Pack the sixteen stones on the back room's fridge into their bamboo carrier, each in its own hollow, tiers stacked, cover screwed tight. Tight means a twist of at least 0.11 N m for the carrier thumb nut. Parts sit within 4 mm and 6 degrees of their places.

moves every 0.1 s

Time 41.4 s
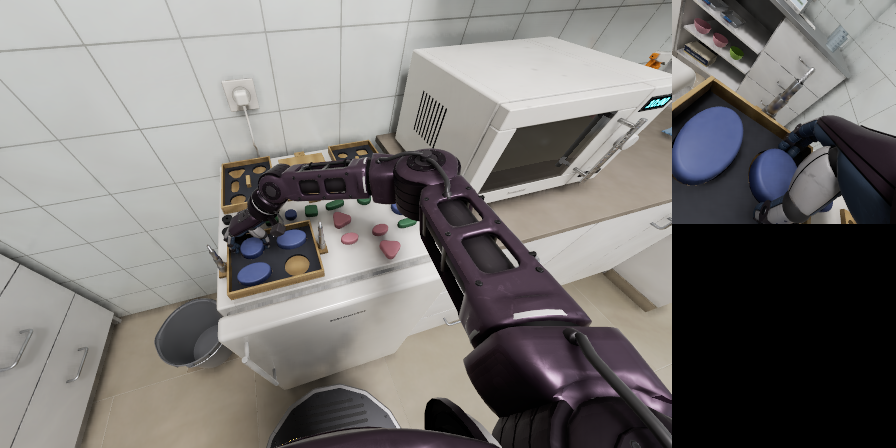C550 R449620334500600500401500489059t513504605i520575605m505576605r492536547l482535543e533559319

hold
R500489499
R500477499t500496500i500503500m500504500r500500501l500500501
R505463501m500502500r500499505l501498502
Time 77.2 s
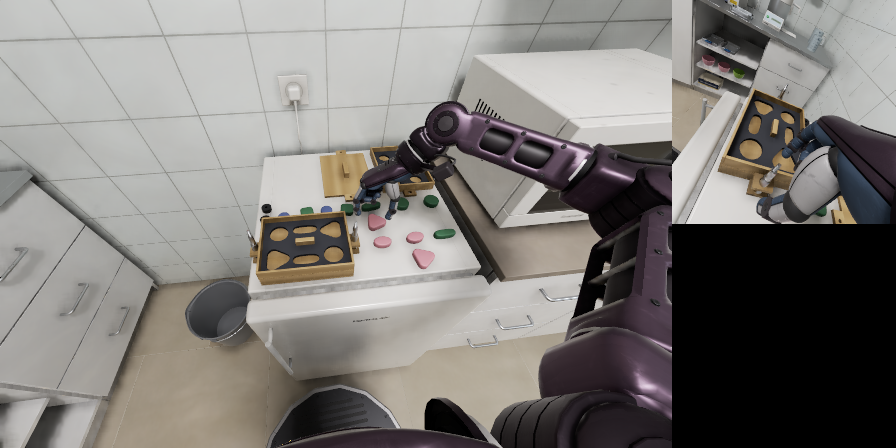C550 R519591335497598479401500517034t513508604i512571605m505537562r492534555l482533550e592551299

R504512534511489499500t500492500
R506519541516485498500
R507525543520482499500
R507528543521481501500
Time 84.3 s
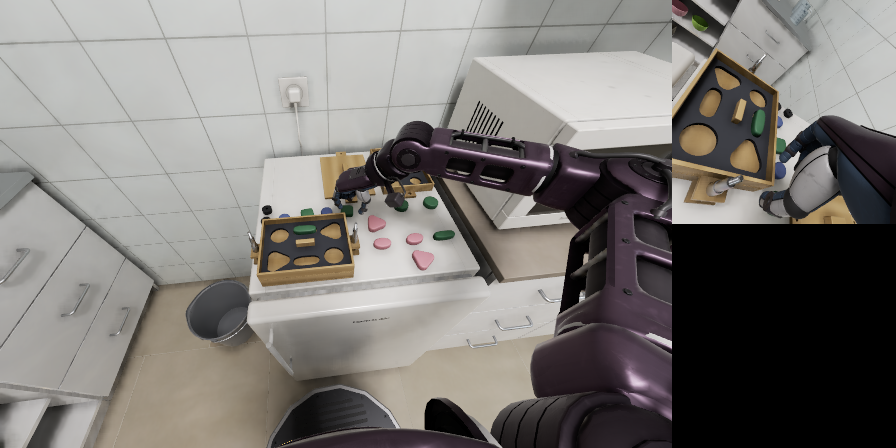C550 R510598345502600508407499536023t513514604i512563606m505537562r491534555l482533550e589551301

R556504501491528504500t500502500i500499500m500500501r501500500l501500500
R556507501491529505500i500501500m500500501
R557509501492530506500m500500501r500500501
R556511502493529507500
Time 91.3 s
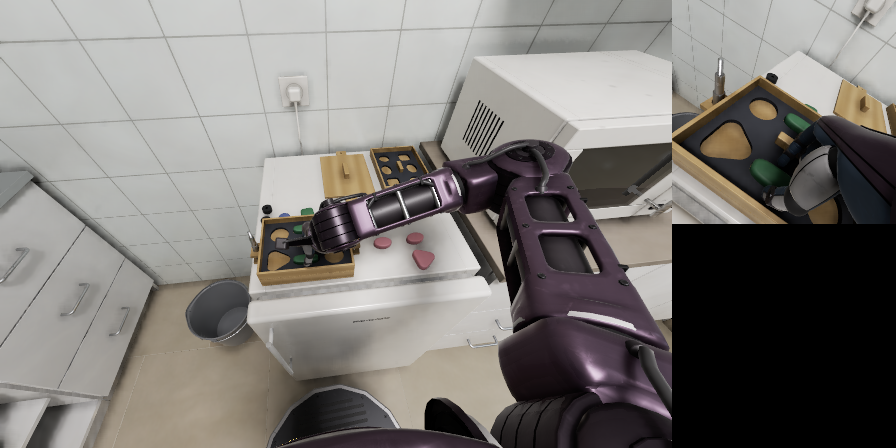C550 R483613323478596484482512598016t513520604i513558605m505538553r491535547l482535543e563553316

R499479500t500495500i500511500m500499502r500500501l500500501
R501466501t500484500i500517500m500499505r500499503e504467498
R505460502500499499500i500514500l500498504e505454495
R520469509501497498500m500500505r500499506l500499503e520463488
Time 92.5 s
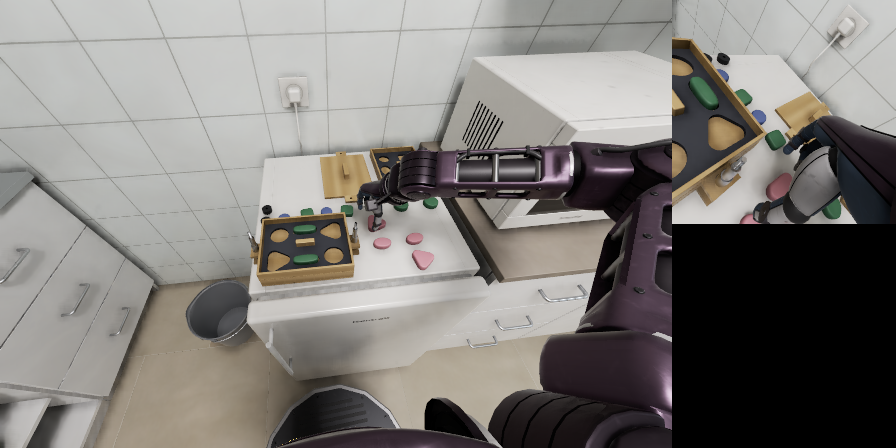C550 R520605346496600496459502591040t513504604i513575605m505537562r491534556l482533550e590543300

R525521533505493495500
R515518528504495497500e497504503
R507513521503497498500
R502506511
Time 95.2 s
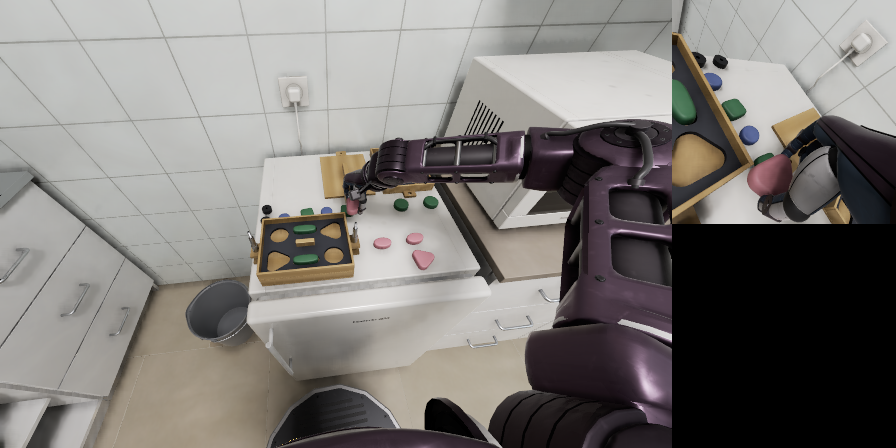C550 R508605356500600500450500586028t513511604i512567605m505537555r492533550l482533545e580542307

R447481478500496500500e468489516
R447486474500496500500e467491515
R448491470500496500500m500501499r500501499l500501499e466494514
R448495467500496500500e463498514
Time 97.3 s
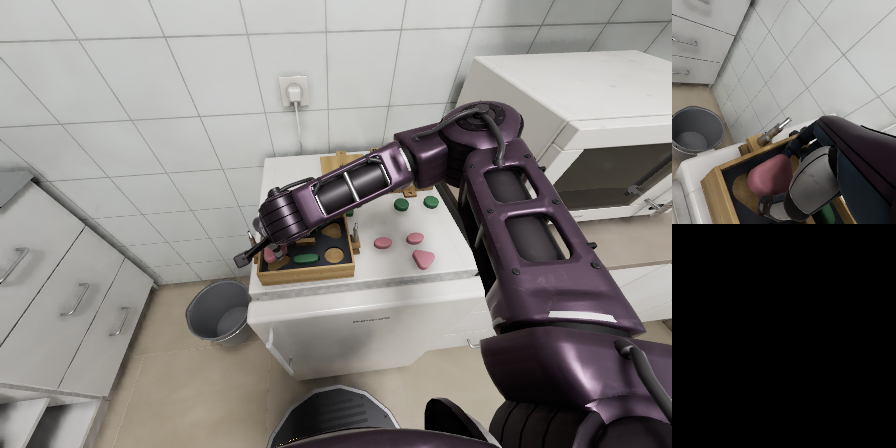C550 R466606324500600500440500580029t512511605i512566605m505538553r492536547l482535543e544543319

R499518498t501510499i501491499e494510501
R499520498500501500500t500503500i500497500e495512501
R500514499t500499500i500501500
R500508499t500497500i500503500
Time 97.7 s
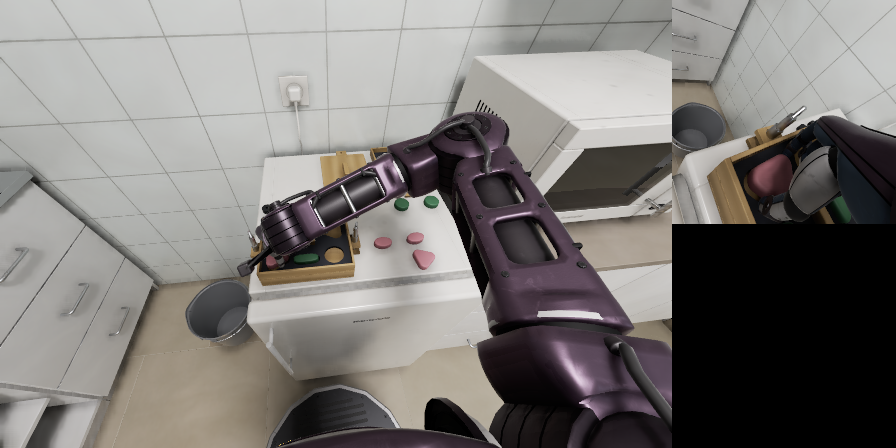C550 R466613323500600500441500581030t512510605i512568605m505538553r492536547l482535543e543547319

Rt500495500i500504500
Ri500504500
Ri500504500
Rt500497500
R499497499i500503500
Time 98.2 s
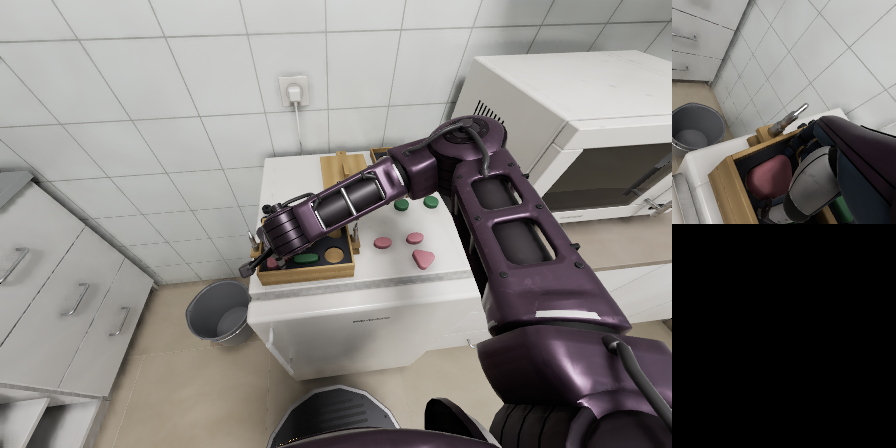C550 R466614323500600500441500581035t512507605i512571605m505538553r492536547l482535543e543547320

R499490499t500497500i500503500
R499481499t500499500i500501500m500500501r500499501l500500501
R500474499t500501500m500499505r500498503
R500479499t501500500m500498506r500499505l500498504
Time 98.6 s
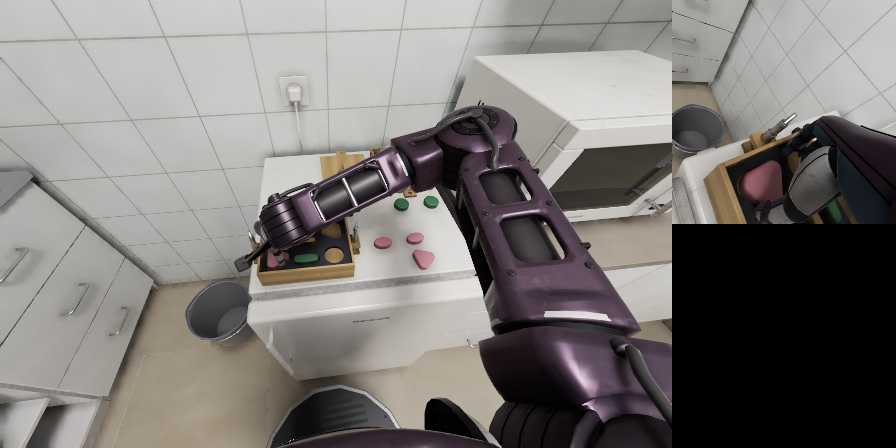C550 R466607323500600500441500581038t512505605i512573605m505537554r492535548l481535543e544543319

R500492500t501500500m500499506r500499504l500499503
R500502500m500500505l501499505
R499503500500499500500r500500502
R499501499r500500502l501499502
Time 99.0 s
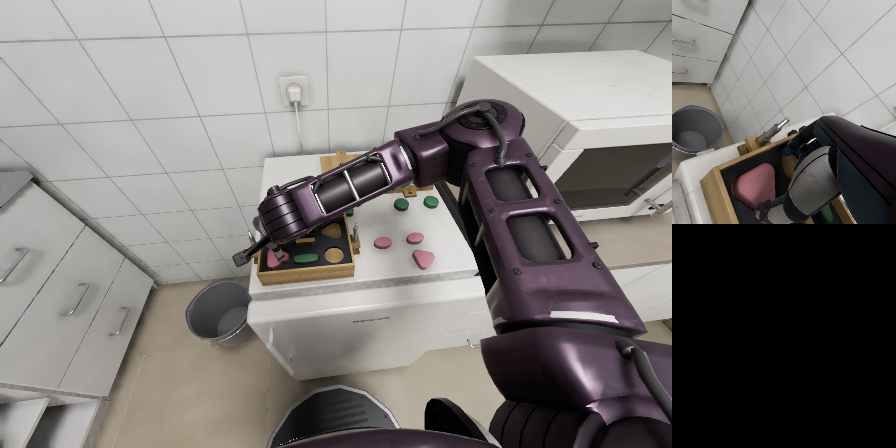C550 R466606324500600500441500581038t512505605i512573605m505536561r492534552l482533548e544542319

Rl500500501
Rr500500502l500500501
R499502499l500500501
R499510499e498504501
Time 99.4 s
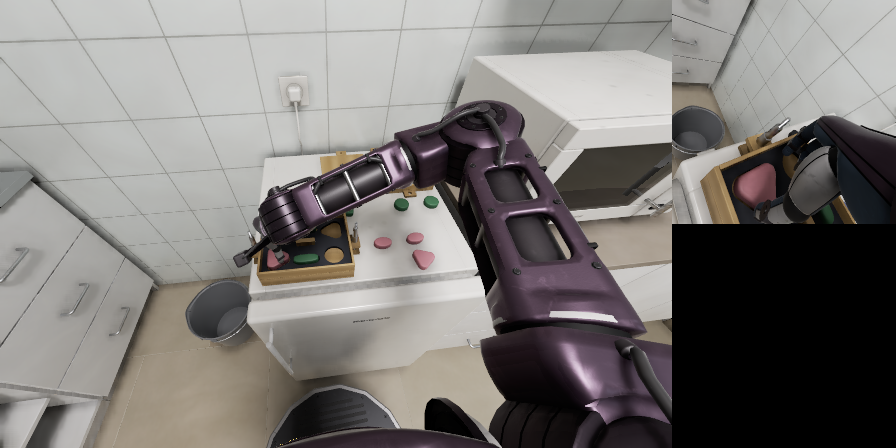C550 R466607324500600500441500581038t513505605i512573605m505537562r492534555l482533550e544543319

R499518499t500504500i500495500e495510501
R499520499
R500516499i500495500
R500509499t500503500i500495500
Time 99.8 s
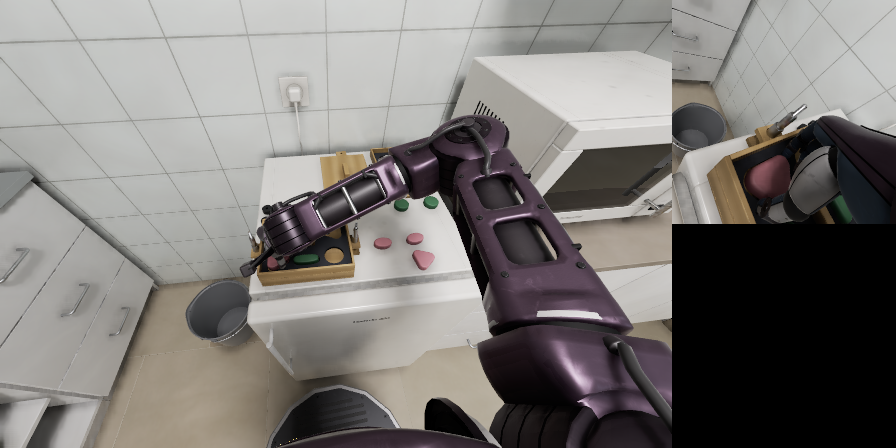C550 R466614323500600500441500580032t513508605i512568605m505537562r492534555l482533550e543547319

Rt500503500i500495500
Rt500503500i500495500
Rt500499500i501500500
R499500498t500504500i501495500
Rt501509499i502491499m500500498r500500498l500500498
R499500497500499499500i501490499m500500497
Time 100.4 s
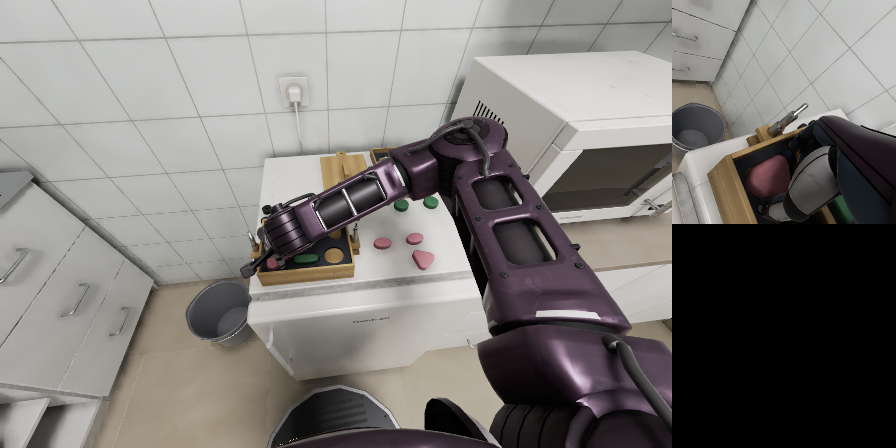C550 R466614323500600500441500581029t513510605i513566605m505537561r492534554l482533549e543548320

Rt501509499i501489499r500500497l501500498
Rm500500497l501500498
Rt500507499i500492499
Rt500502500i500497500m500500501r500500501l499500500
R499500499500500500500t500499500i500501500
Rt500497500i500503500l500500501
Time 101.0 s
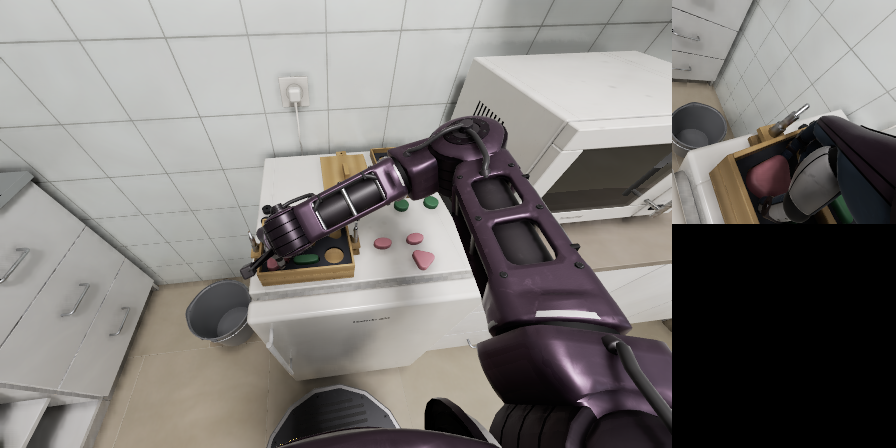C550 R466614323500600500440500580030t512509604i512567605m505537559r492534553l482533548e543548320

Rt500495500i500505500l500500501
hold
Rt500498500
Ri501502500
R500500499
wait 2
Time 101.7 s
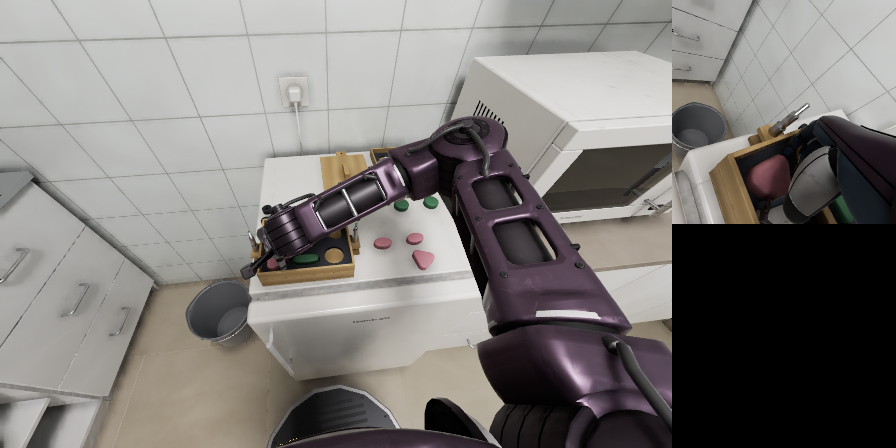C550 R466614323500600500440500580037t512505604i513572605m505537560r492534553l482533548e543548320

R499500499
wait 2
R500489500
R501476502500501500500t500498500i500504500m500500501r500500501
R509463508500504500500i500503500m500500502l501500501e512472496
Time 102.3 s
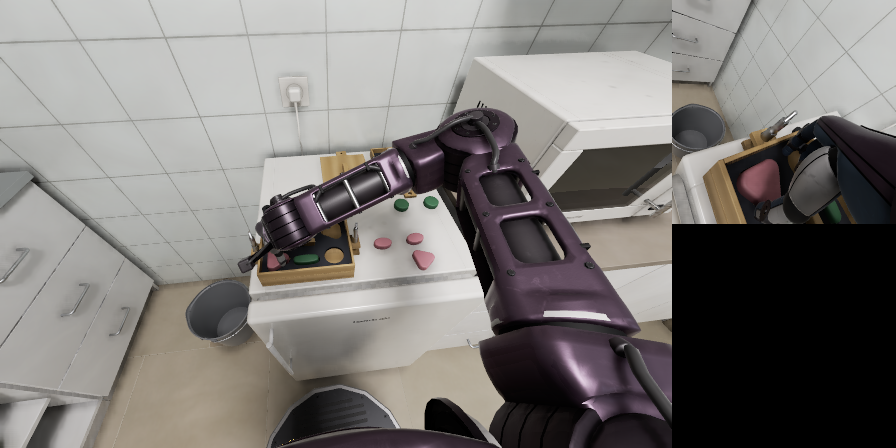C550 R466610323500600500440500580037t512505604i513573605m505537560r492534553l482533548e544545319

R518459514500507500500r500500502e522470494
R532463517500510500500e532473491
R543471517500512500500m500500501l500500501
R552483515500514500500
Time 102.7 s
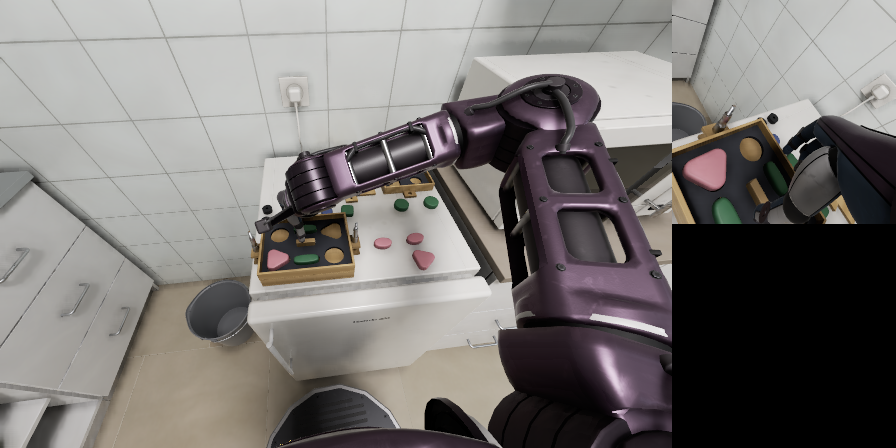C550 R481594331499600500453500588040t512503604i513575605m505537562r492534555l482533550e556535316

R555494511500515499500
R556503508500516499500e543495482
R556508505500517499500e540494480
R555512502500517499500e538501480
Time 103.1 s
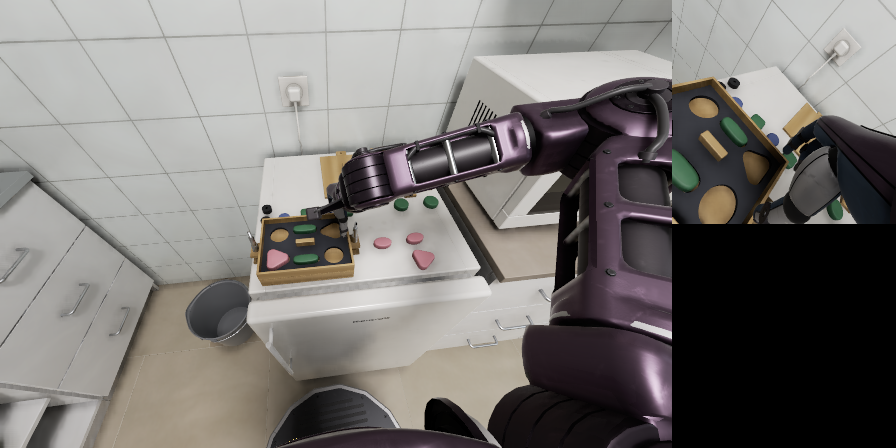C550 R503596334499600500474500597040t512503604i513575605m505537562r492534555l482533550e573533309

R556515501500517499500e540510478
R555517499500516499500e539515476
R554519497500516500500e538517473
R553519494500515500500
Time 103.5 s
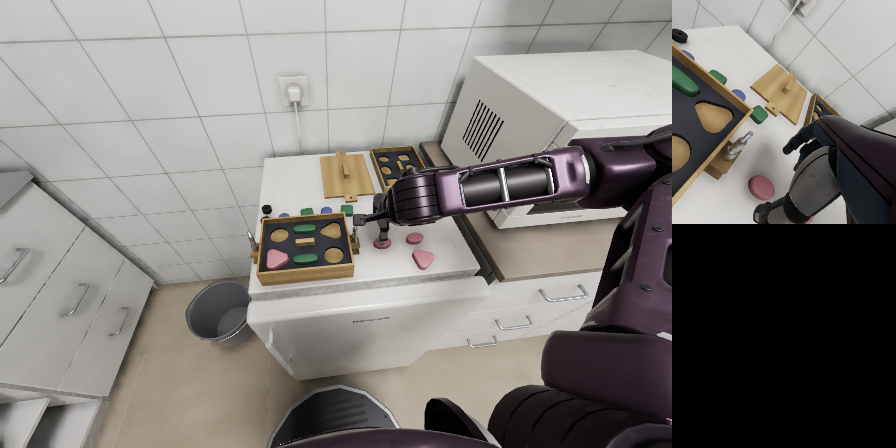C550 R526603334499600500497500600040t512503604i513575605m505537562r492534555l482533550e589538300

R553520492500514499500
R551519489500513499500
R548518487500511499500
R539513486500508499500
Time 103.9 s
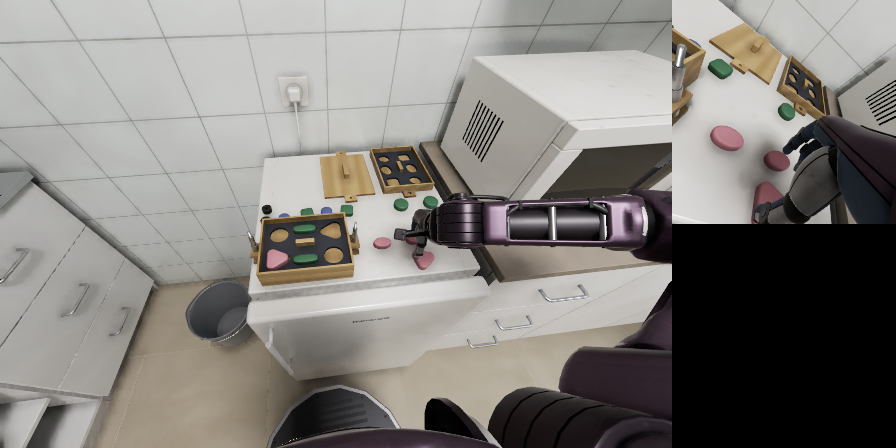C550 R546611330500600500513500599040t512503604i513575605m505537562r492534555l482533550e603546285

R526508488500505499500
R513504493
hold
R499500500500500500500
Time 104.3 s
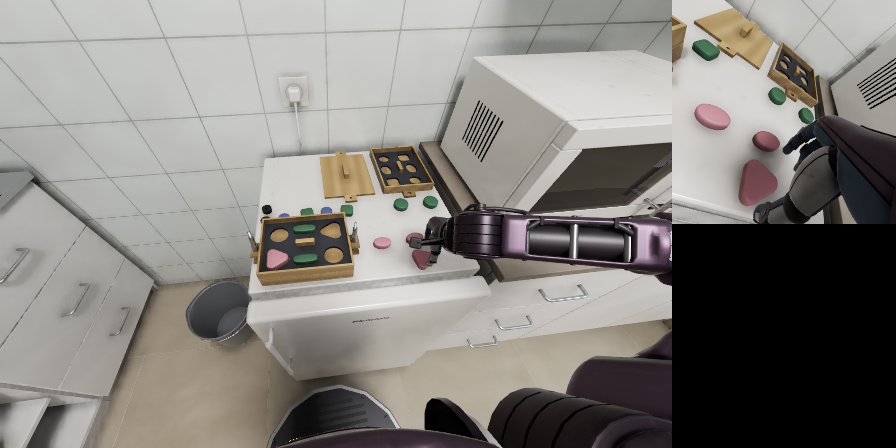C550 R552612328500600500516500599040t512503604i513575605m505537562r492534555l482533550e608549278

hold
hold
hold
R499506499500508500500
R499514499500515500500
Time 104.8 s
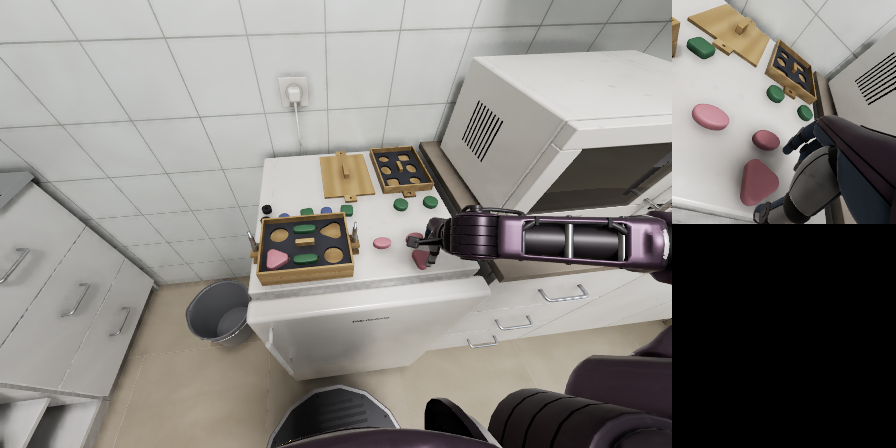C550 R551614328500600500523500597040t512503604i513575605m505537562r492534555l482533550e607549279

R499521500500518500500
R499523500500516500500t500505500i500495500
R499521500500510500500
R499515499t500505500i500495500
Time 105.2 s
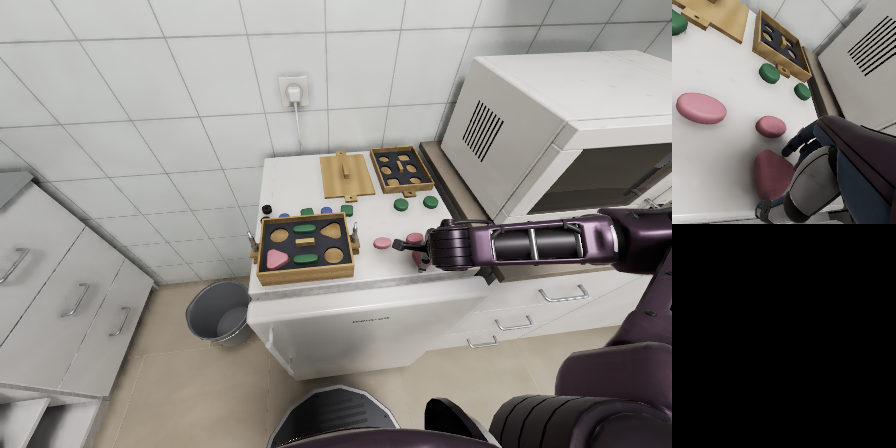C550 R552621327500600500540500592035t512506604i513572605m505537562r492534555l482533550e602551286

R500508499t500504500i500495500
R500502499t500504500i500495500
Rt500504500
Rt501500500i500499500
Rt500505500i500495500m500500499
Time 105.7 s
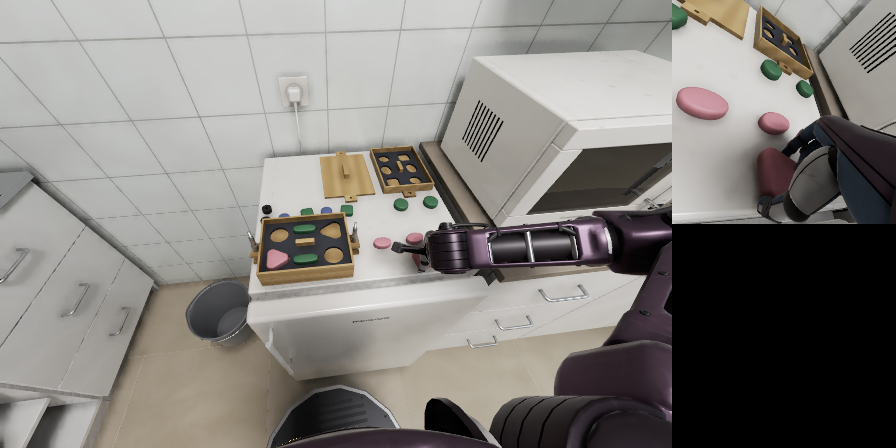C550 R552623327500600500540500592030t512510604i513568605m505537562r492534555l482533550e602552287

Rt501510499i501490499m500500497r500500498l500500498
Rt501513499i501488499
R498495503500498500500m500500497r500500497l501500498
R497486507500495500500t501513498i501487498m500500497l501501498
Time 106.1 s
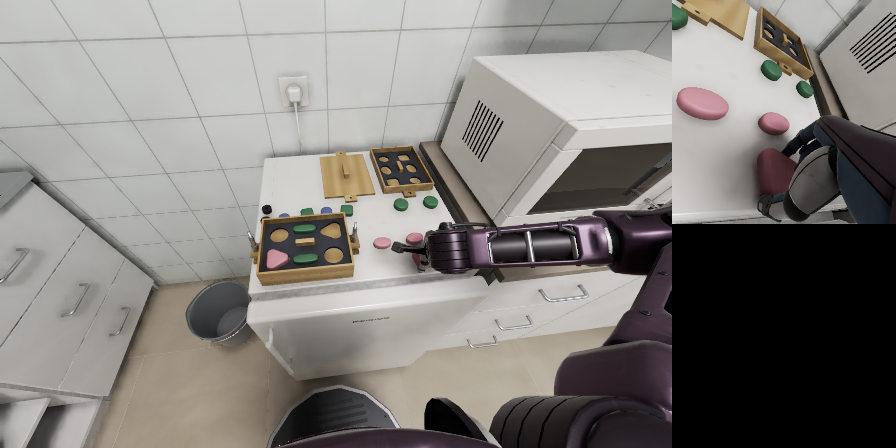C550 R552623328500600500539500592028t513511604i513567606m505537559r492534553l482533548e602552287

R491478515500484500500r500500498
R483474523500470500500m500500497r500500498l500500498
R475474526499459500500t500513499r499500498l500500498
R472476523499455500500
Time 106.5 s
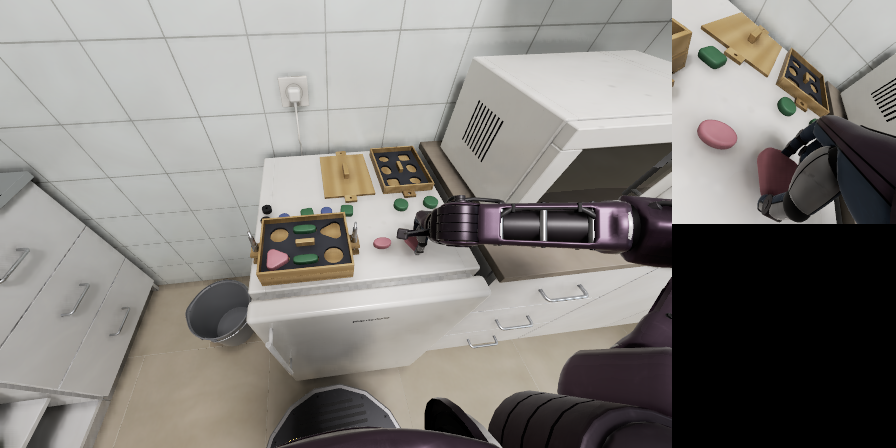C550 R546614336500600499505501600028t513511604i513566605m505537556r492534551l482533546e603548285

R471478518500453500500m500500498r500500498l500500498
R472481514500454500500
R471483512500453500500
R471484511500453500500m500501499r500501499l500501499
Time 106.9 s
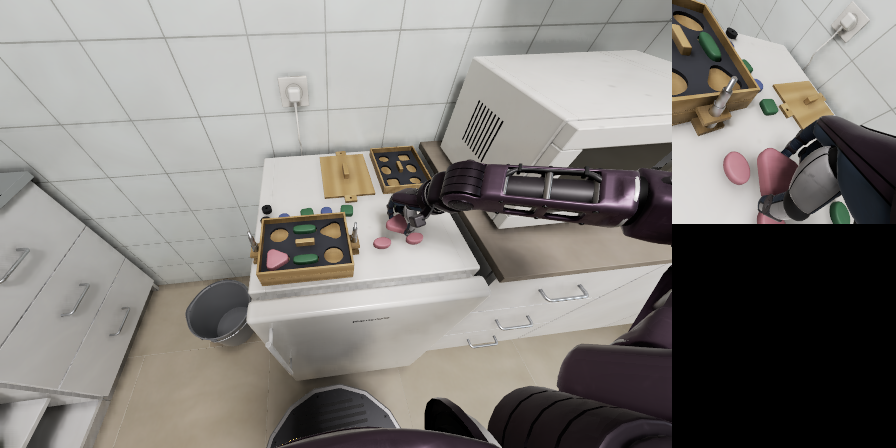C550 R535606342502600498444503583028t512511605i513566605m505537554r492534549l482533544e601544288

R470485510500454500500
R470487509500454500500
R467488507500453500500e471498530
R467491505500454500500m500500499r499501499l500501499
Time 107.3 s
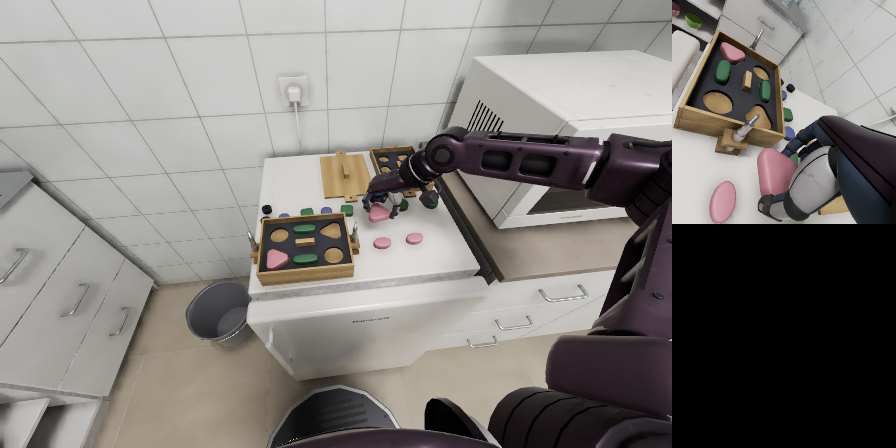C550 R523601346503600499405503532028t512511605i513566605m505538553r492535548l482534543e592541298

R464493504500454500500
R463496502500453500500
R461502499500454499500e449509532
R460509495500456499500e445506528
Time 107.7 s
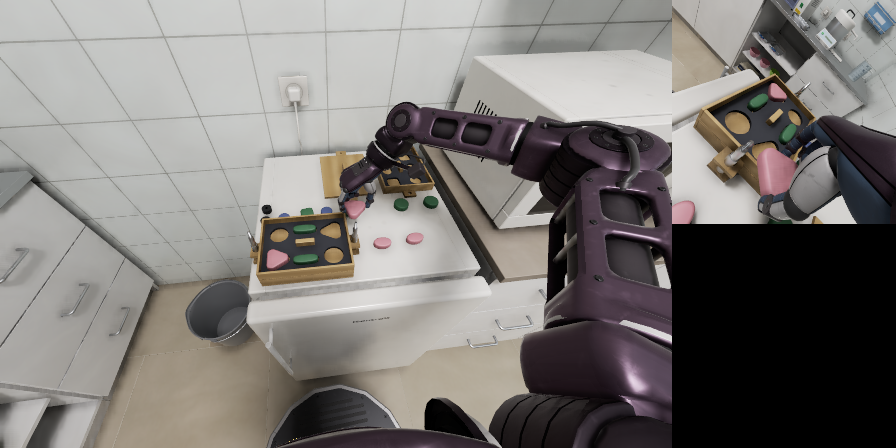C550 R509600347504600501405504469028t512511605i513566605m505538552r491535547l482535542e574545310

R464515492501462500500e451510522
R473516491501472500500e463511514
R485512493501484500500
R493506496501493499500
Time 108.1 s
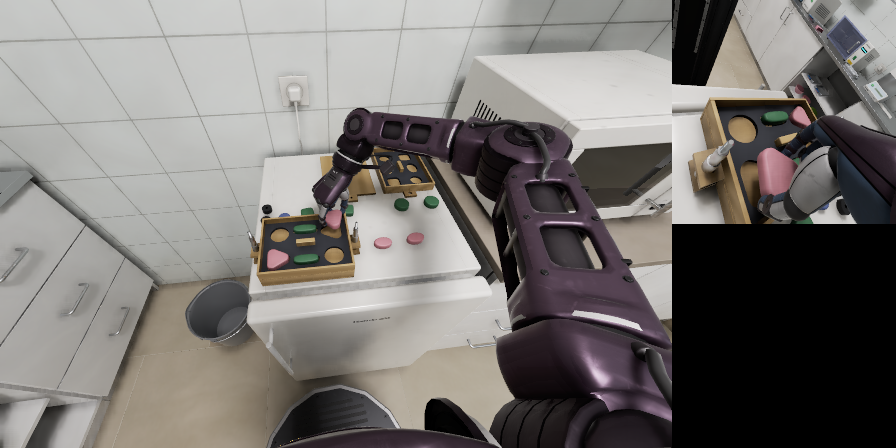C550 R498605344503600502424504435028t512511605i513566605m505538552r491535547l482535542e559548317

R498501498
R499500499500500500500
hold
hold
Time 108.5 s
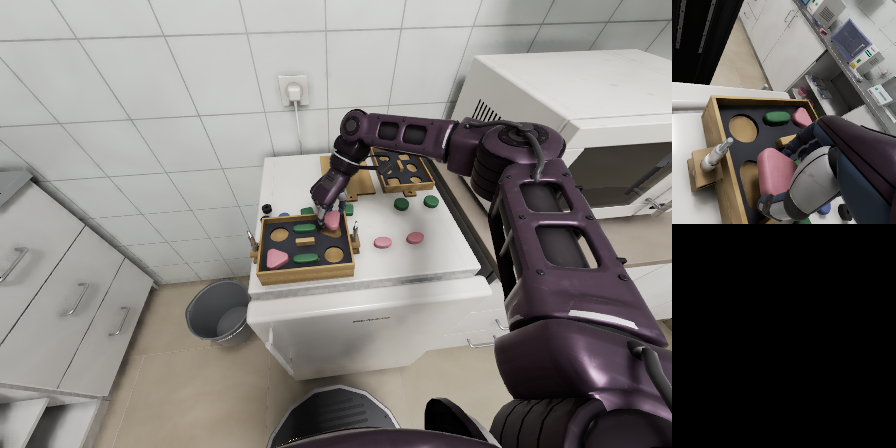C550 R497606344503600503427504432028t512511605i513566605m505538552r491535547l482535542e558548317

R500503499500493500500e493499502
R500507499500485500500e484498504
R499511499500481500500e480499504
R499514499501482499500t501510499i500491499r500501500e480501504
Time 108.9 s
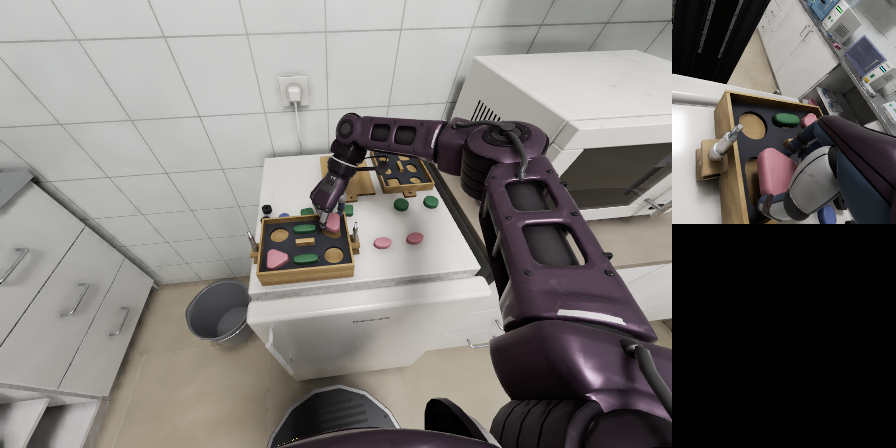C550 R497609344502600503439504421028t512511605i513566605m505538552r491535547l482535542e553548318

R500513499501489499500t500503500i500497500r500501500e488503502
R500511498t500499500i500501500r500499500e494506502
R500506499t500497500i501503500r500499500e499504500
R499502499500500500500t500495500i500504500e499501500
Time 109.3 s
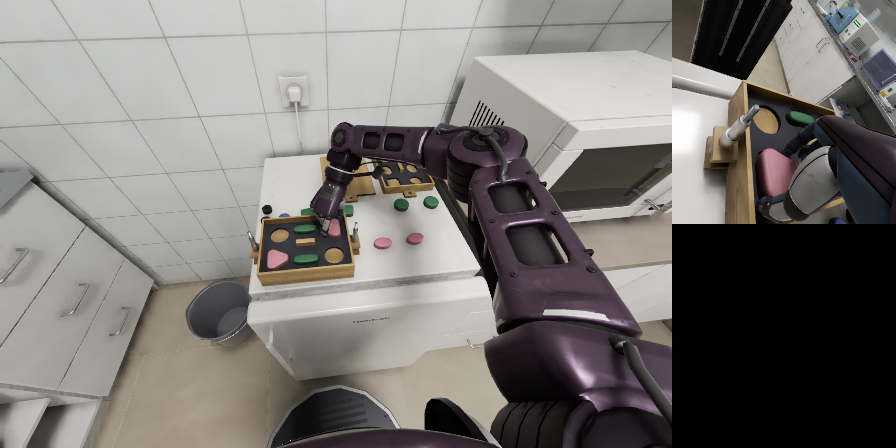C550 R497613344503600504447504416031t512509605i513568606m505538552r491535547l482535542e550550319

Rt500496500
Ri500504500
Rt500499500
R499495499i500504500
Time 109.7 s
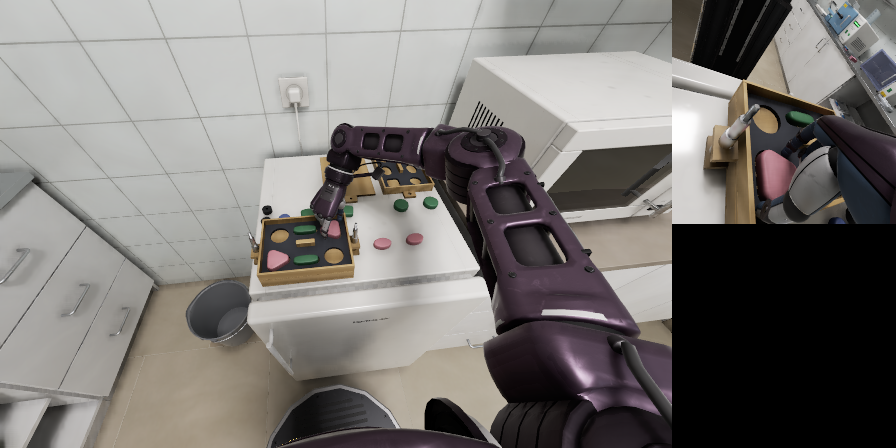C550 R497614344502600503447504415036t512505605i513570606m505538552r491535547l482535542e550551319

R499485499i500504500
R500472499i500502500m500499502r500500502l500499501e503479498
R502461500500501500500i500499500m500499505r500498502l501498502e500465497
R512464506500507500500t501501500m500498506r500499505l500499503e506465495
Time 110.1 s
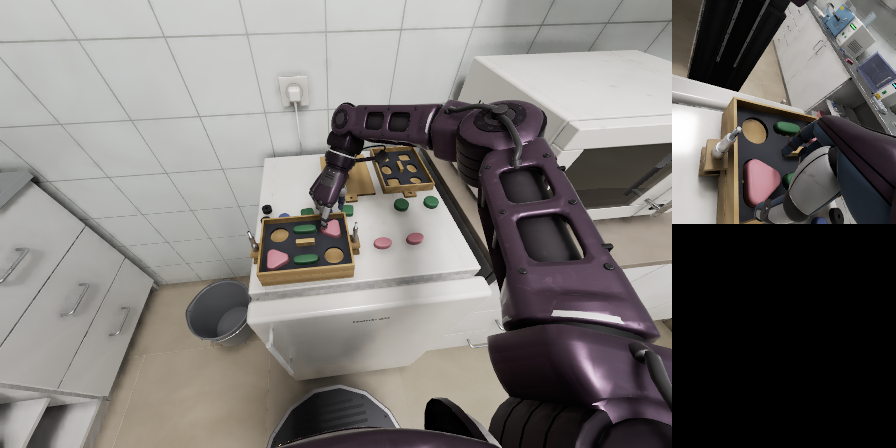C550 R498602345502600504446504416037t512505605i513573606m505536556r491534549l482534544e550542318

R528479516500515501500m500499506l501498504e517480495
R541496524499524501500m500500505r500500503l500499505
R546506527499530501500r500500502
R545511526499533501500m500501502r500500502
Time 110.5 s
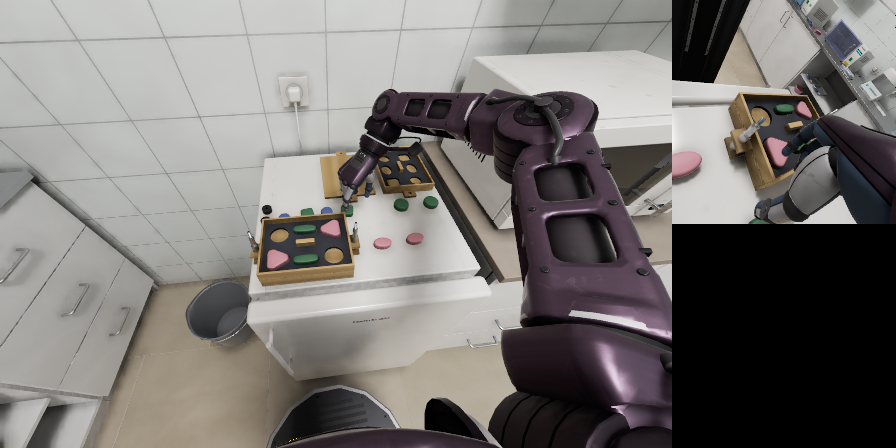C550 R514601354502600502420502440035t513506605i513572606m505536561r491534553l482533549e560539316

R544512526500536501500e536517490
R544513526500537501500r500500502l501500501e535520488
R545514526500537501500e530519489
R544516525500534501500e524518489
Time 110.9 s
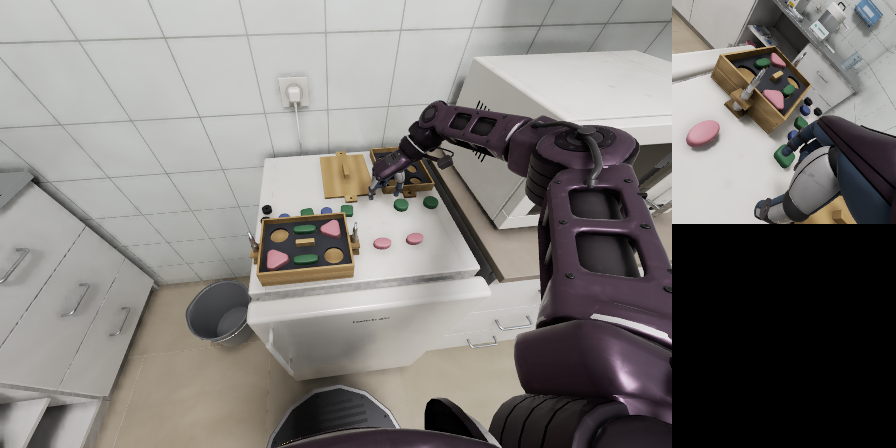C550 R532606366501600500401501486036t513506605i513572606m505537562r491534555l482533550e573546311

R541515524500529500500
R535513520501522500500
R527509515501515500500
R516506509501508500500
